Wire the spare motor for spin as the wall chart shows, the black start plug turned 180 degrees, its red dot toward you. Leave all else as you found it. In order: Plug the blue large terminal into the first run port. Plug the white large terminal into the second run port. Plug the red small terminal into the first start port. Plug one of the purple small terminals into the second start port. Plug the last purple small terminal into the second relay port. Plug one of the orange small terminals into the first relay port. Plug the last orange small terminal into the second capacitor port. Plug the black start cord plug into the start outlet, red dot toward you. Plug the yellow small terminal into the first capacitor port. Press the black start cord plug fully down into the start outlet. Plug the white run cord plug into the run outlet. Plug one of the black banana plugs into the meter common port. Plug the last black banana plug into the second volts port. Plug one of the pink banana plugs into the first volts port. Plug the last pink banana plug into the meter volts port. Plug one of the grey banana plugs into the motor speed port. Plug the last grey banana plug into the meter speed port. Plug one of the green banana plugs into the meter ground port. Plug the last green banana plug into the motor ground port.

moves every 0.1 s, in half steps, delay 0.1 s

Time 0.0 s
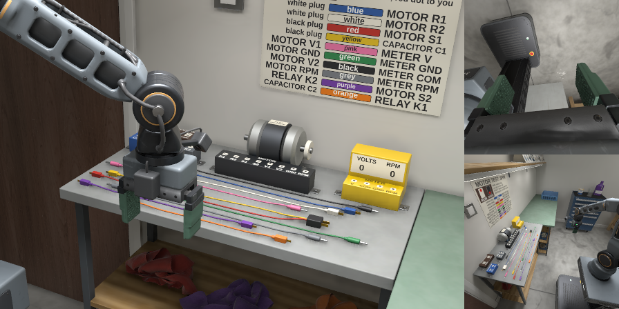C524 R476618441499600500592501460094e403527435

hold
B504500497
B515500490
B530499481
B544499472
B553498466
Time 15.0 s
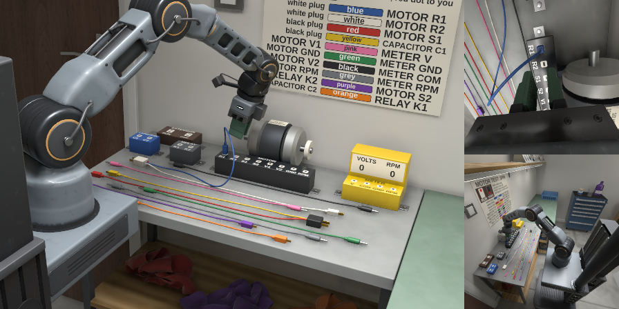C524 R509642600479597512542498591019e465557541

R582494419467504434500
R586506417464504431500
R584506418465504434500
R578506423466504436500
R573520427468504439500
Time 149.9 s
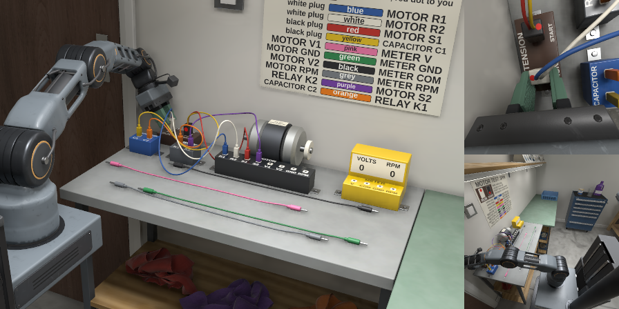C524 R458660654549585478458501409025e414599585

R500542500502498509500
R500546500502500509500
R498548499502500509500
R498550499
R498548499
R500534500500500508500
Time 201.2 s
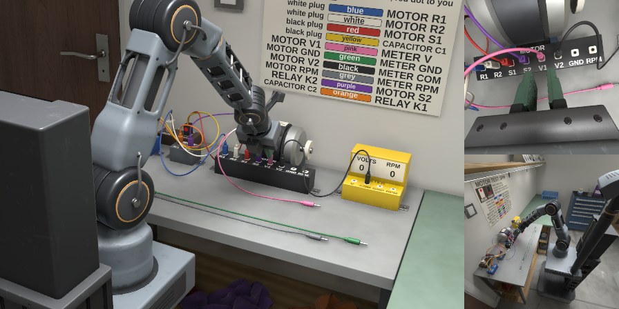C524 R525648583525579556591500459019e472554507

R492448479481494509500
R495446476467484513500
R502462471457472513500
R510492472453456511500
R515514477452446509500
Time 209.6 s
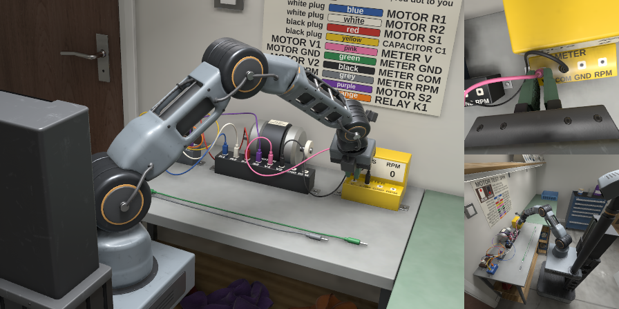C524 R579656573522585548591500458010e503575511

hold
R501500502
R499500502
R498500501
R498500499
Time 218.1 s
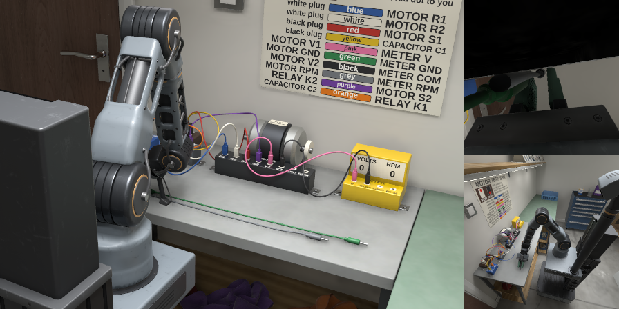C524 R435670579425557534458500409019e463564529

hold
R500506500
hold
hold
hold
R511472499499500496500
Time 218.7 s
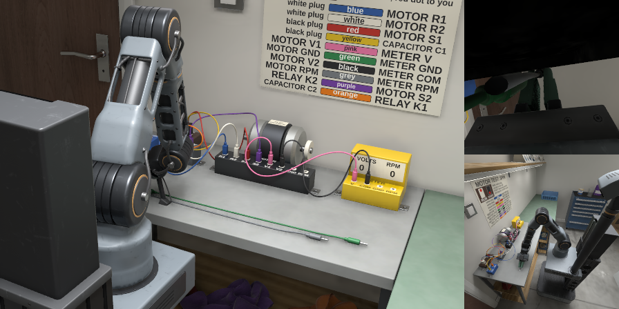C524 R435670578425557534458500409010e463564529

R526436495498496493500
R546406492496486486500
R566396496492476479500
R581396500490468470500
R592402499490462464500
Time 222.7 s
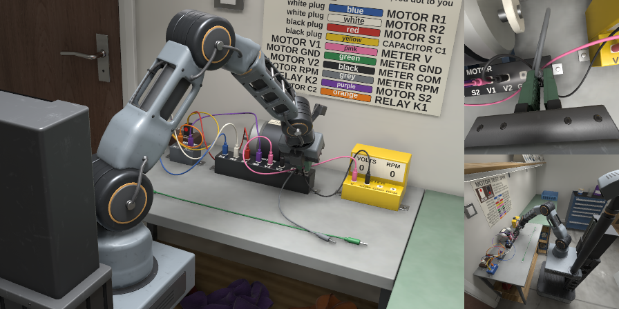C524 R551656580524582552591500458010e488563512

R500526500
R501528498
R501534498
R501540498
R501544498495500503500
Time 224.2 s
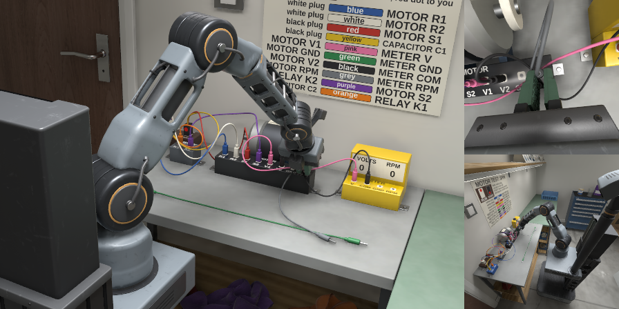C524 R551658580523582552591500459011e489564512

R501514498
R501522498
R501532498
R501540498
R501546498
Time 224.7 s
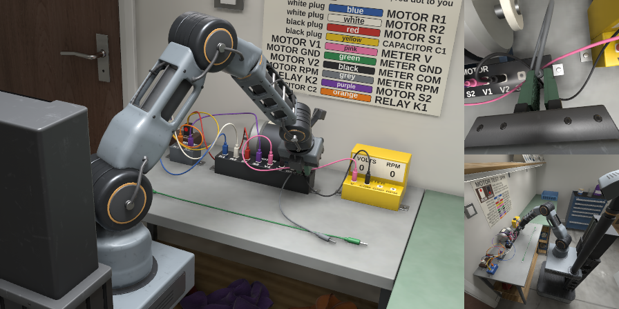C524 R551658580524581554591500459011e489564513

R501546498
R499544498
R499528498
R499514498
R501506498
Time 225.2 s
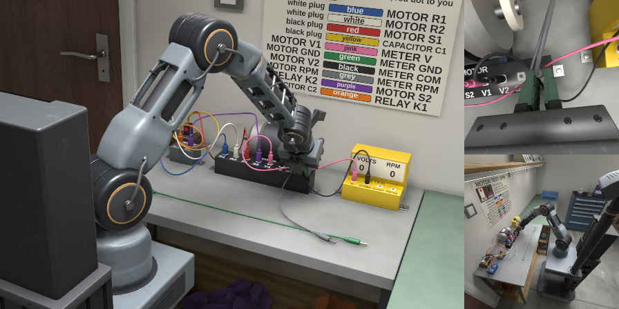C524 R551659581525580555591500459011e489564513

R501498498
hold
R501498498
hold
hold
R501488498
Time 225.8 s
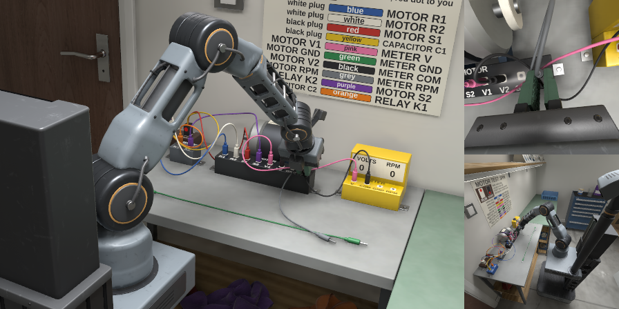C524 R551659581523582552591500459011e489564513

R501478498
R501470498
R501458498
R501462498
R500478500
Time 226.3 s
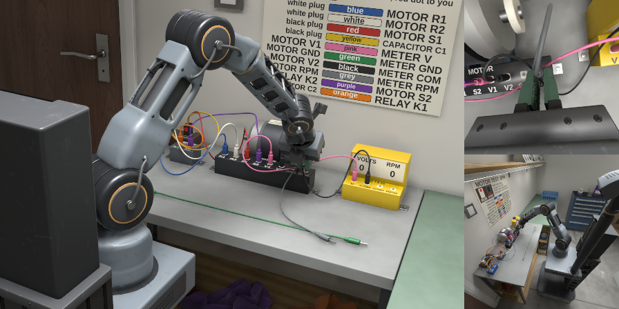C524 R551653580524582552591500459011e486561510

R501476502
R500474500
R500482500
hold
hold
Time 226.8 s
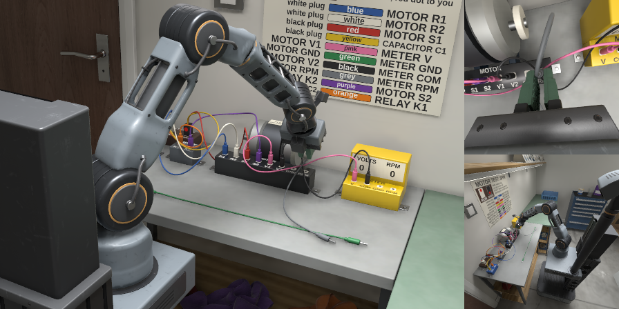C524 R551647580524582552591500459011e485560509

hold
hold
hold
hold
R504512485
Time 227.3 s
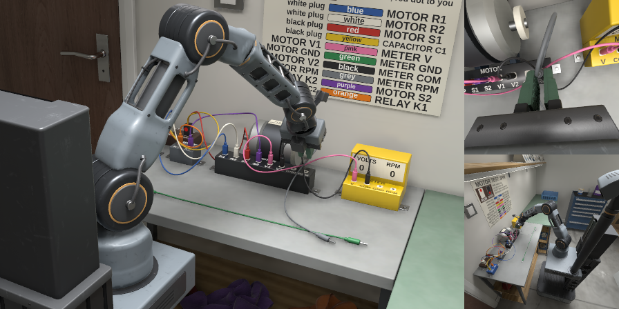C524 R551647580523582552591500459011e485560509

R510524474
R507534481
R500534500
R493524517
R490510522
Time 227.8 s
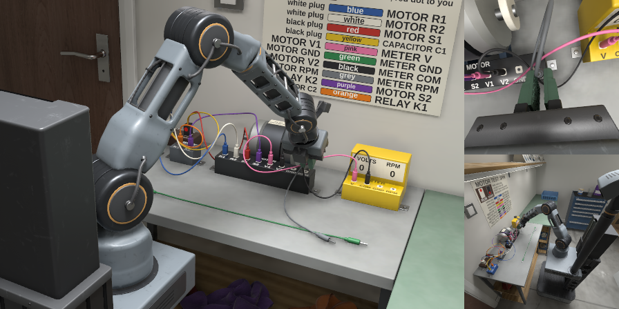C524 R552653577523582552591500459011e487561509

R493500517
hold
hold
hold
R503498490
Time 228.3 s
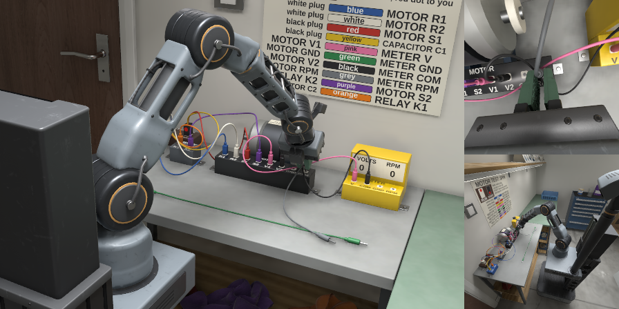C524 R550655580523582552591500459011e487562511

R507496481
R514498479
R518504487
R516506501
R513502512
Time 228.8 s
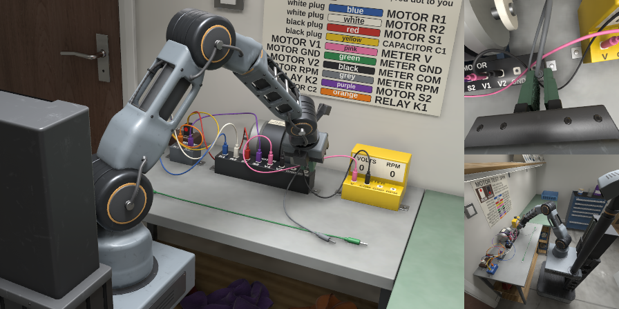C524 R553655577523582552591500459011e488562510

R507500519
R500500521
R492500514
R486500506
R482500499
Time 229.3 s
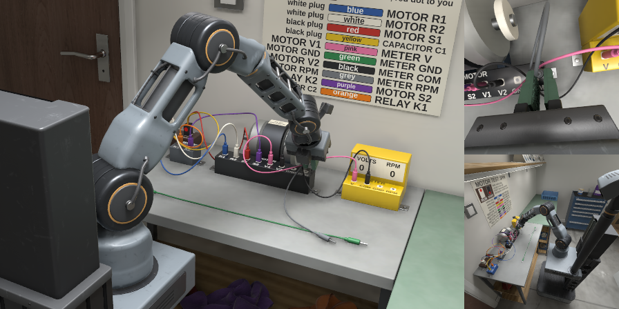C524 R554655581523582552591500459011e489564512

R480500496
R487500496
hold
hold
hold
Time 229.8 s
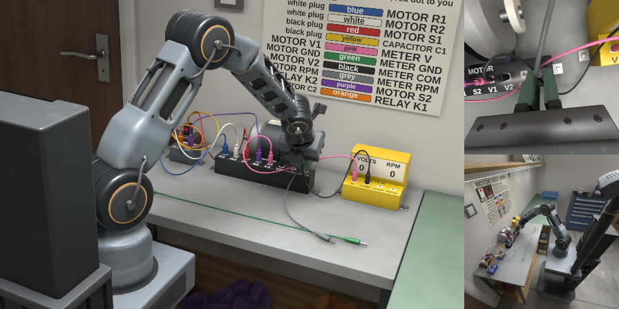C524 R551655580524582552591500459011e487563511

hold
hold
R500502500
R500504500
R500508500
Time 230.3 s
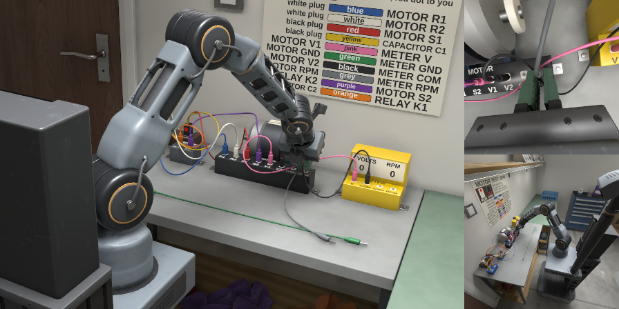C524 R551655580523582552591500459011e487563511

R500508500
R500506500
hold
hold
R500502500493500504500
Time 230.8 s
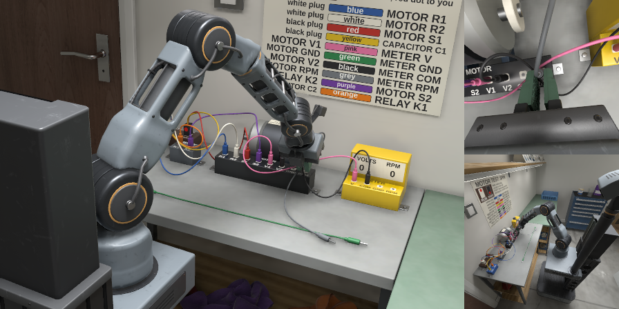C524 R551656580524582552591500459011e488563512

R500502500488500507500
R499504498486500506500
R497506495486500506500
R497514495488500505500
R499524496
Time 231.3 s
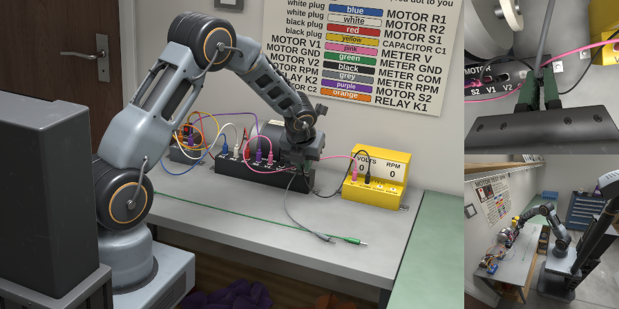C524 R551656581520587545591500459011e488564513

R499530496
R499532498
R499540498
R499546498
R499540498
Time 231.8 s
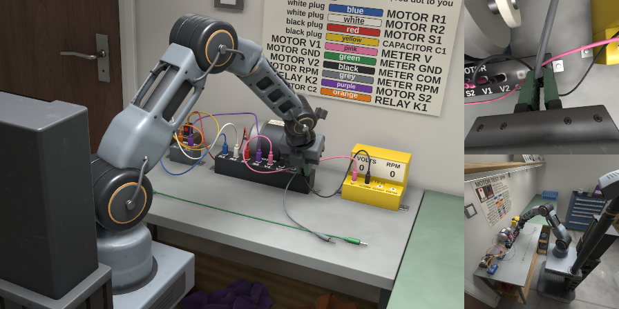C524 R551659580520587544591500459011e489565514

R501538498
R501526498
R501514498
R501506498
R501498498
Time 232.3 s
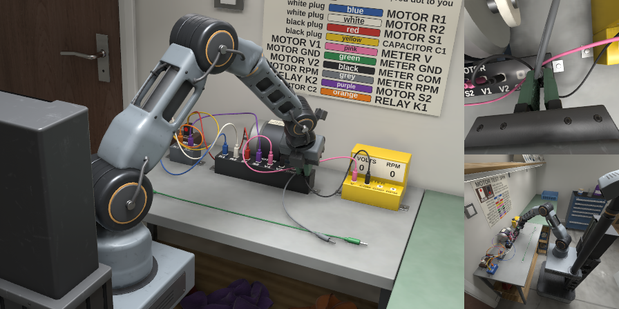C524 R550659580520588544591500459011e489565514

hold
hold
hold
R501498498500500500510
R501498498500500500508
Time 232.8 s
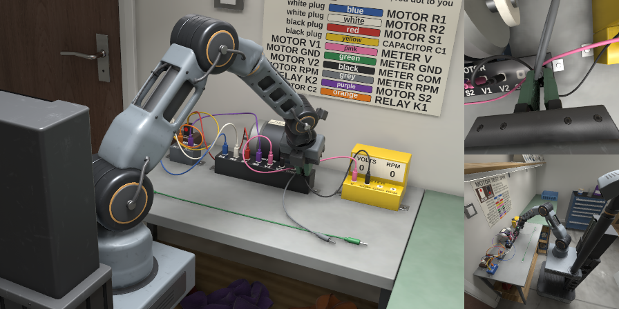C524 R550659580519589542591500459011e489565514

hold
hold
hold
hold
R498498499
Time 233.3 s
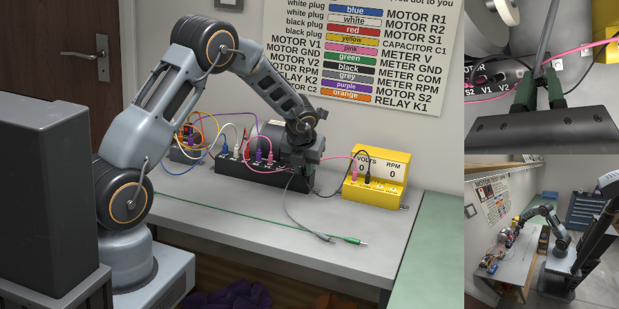C524 R551659580519589542591500459019e489565514

R493476488
R487448471
R481418457493500504500
R477404450481498509500
R479420444465486513500
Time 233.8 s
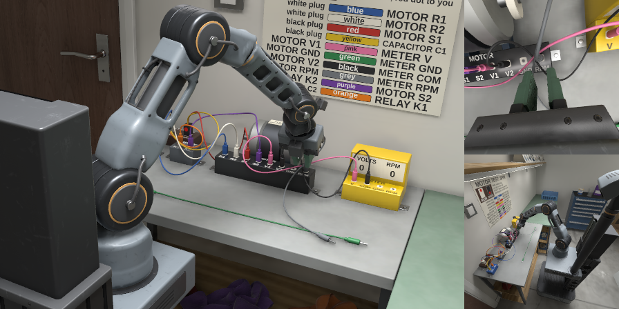C524 R547646573517590539591501459019e481557506

R484450439451474517500
R492484441443460517500
R497508447442452512500
R498514449444448507500
R497508451443448502500
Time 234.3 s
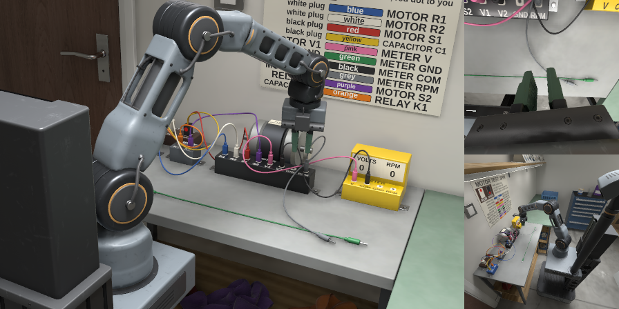C524 R544638559501600502599499485019e483558507

R497500453443448496500
R496498455444446492500
R496502455446446486500
R496510457447448481500
R493530459449448475500
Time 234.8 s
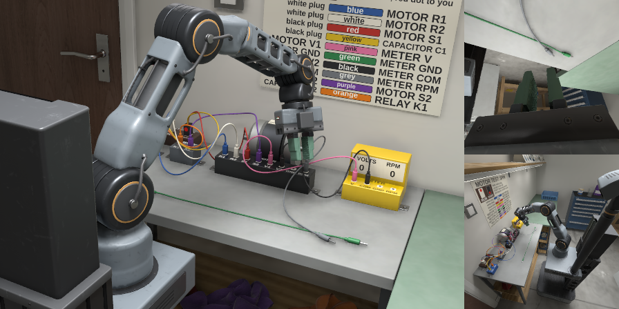C524 R544638547516589456594500533019e482560513

R493552460452448472500
R497574460459454469500
R503586461468460472500
R512578466482474482500
R518558474492488491500
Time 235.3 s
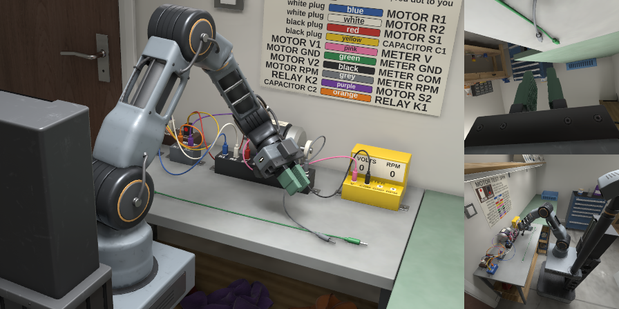C524 R543653536558557442571500571019e479562519

R513532485
hold
R500500500
hold
hold
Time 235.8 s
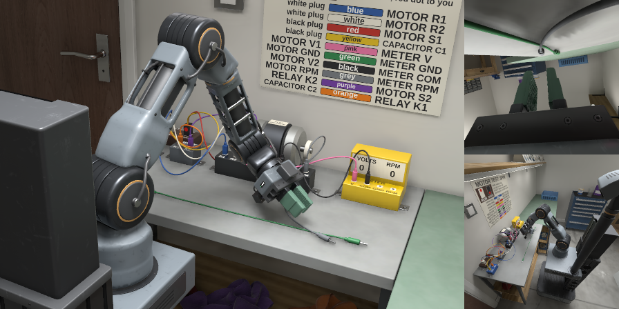C524 R545661532563553443567500574019e483566522

hold
R520504483
R542510464500502500500
R557516448500504500500
R562516445500504500500
R551518454
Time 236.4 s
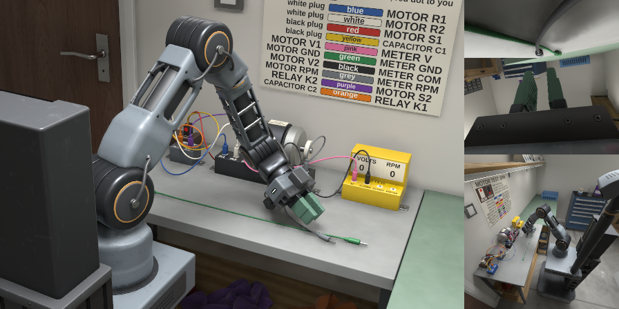C524 R553663526562553442568500573019e488567519

R537518467
R520520481500500500500
R512522489
R505520497
R498514501
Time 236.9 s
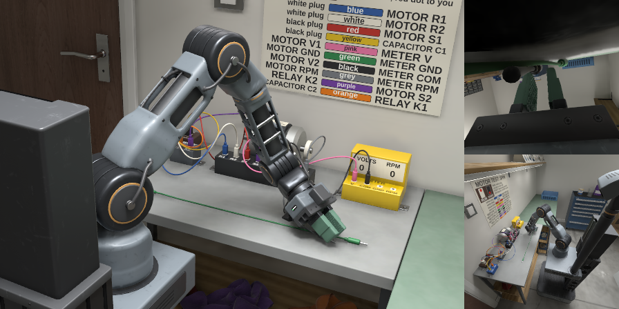C524 R562669517561553442569500572019e495571517

R492506506
R488502513
R482502520
R477502522
R475504522
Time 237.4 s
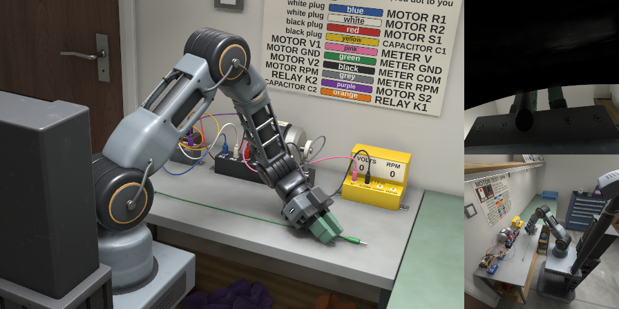C524 R560670519562553442569500573019e495572519

R477504521
R486506513
R491506508499502502482
R494506505
R494506505502500501500
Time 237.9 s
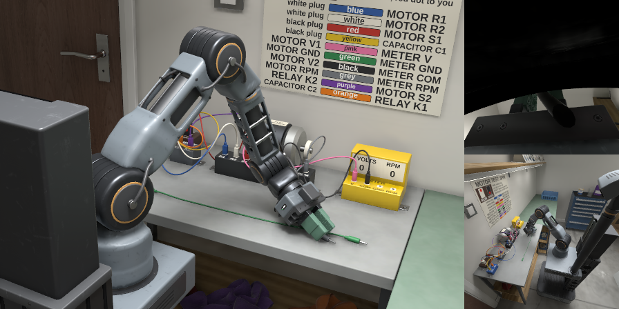C524 R557670522561552441569500572019e493573521

hold
hold
hold
hold
hold
R495474509503500503500
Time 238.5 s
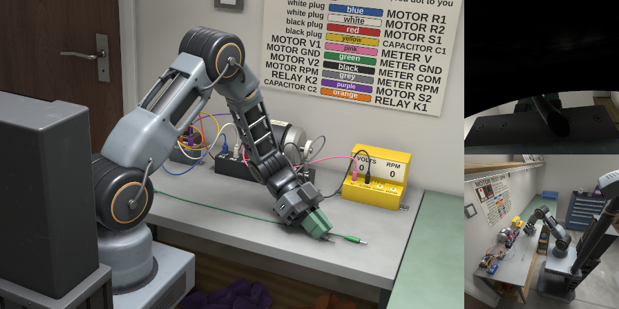C524 R556670523562552441569500572011e492573521

R496442515507504506500
R504408514511514512500
R521394514520522518500
R535392514531530523500
R546400515538538528500
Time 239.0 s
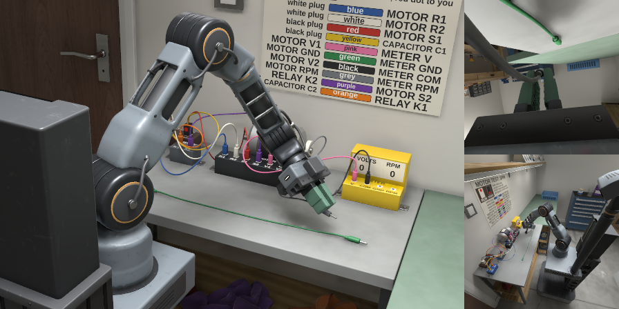C524 R557653526551562441575500566011e486563514

R552424515546542530500
R553450519552544528500
R552478521554546522500
R552496521557546519500
R550506521559546513500
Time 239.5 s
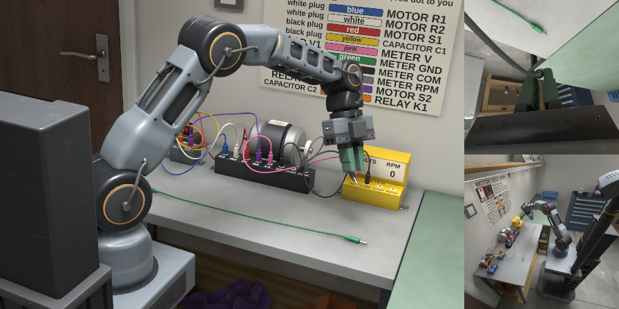C524 R570635531513592463595500532011e494565507

R550508523560546507500
R549512526560546503500
R550516529559546498500
R550518529559548492500
R549522533558546488500
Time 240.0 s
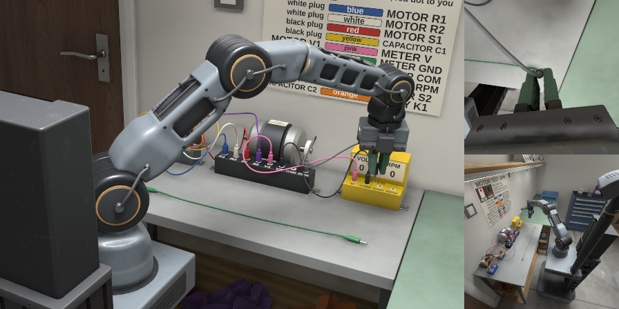C524 R585638538503598520599500485011e506572500

R550540544548540485500
R548558558537532488500
R544562573521518492500
R537550579
R528532570
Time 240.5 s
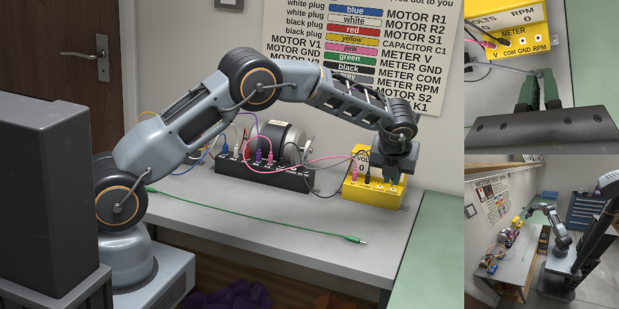C524 R597649550521585548591501459011e511579501

R519520551
R510516530
R505520518
hold
R499504502
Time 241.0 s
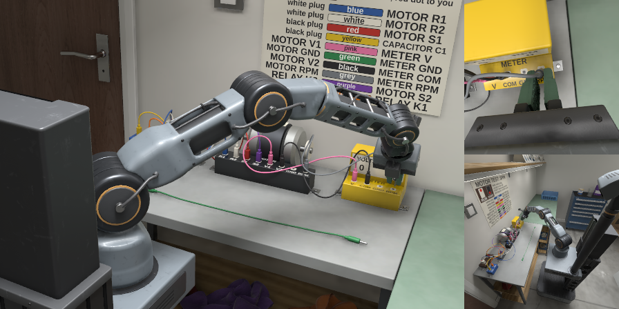C524 R602656562521585548591500459011e516591508

hold
hold
R498502501
R498504501
R498504501
R500504500
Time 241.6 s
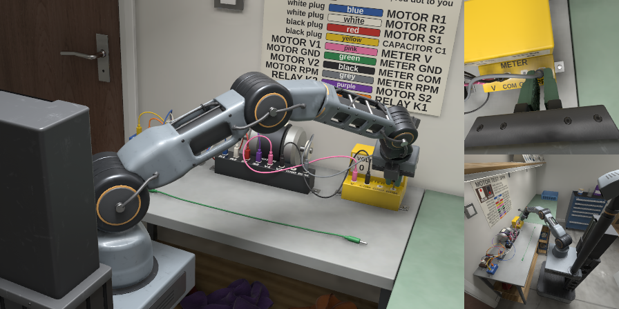C524 R602656563521585548591500459011e516590508

R500504500
R500508500
R500510500
R500508500
hold
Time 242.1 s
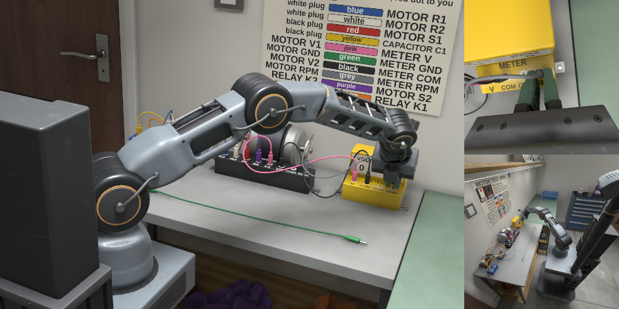C524 R602658563521585548591500459011e516591508

R500504500
hold
hold
R500502500495500503500
R501502498493502504500
R499502496491502504500
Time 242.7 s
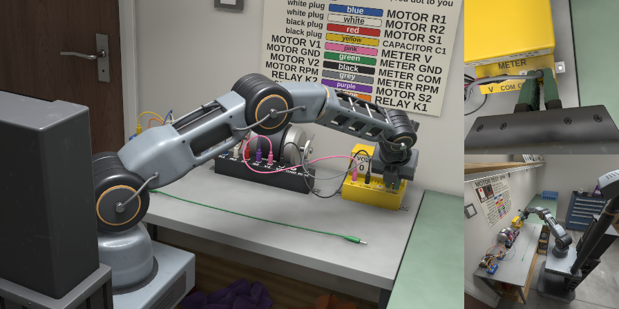C524 R602658563521586546591500459011e516592509

R497506495491500504500
R499514498
R498522499
R498526499
R498532499
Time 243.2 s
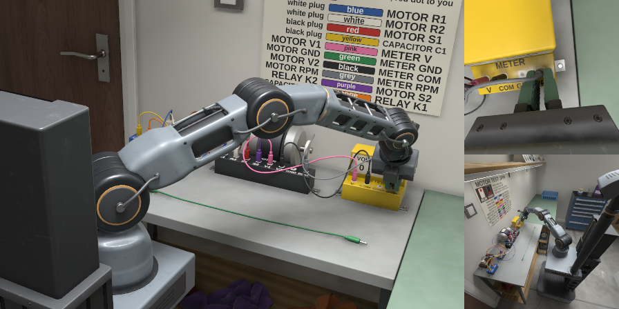C524 R602659563520588543591500459011e517594509

R500538500
R500538500
R500540500
R500538500
R500526500
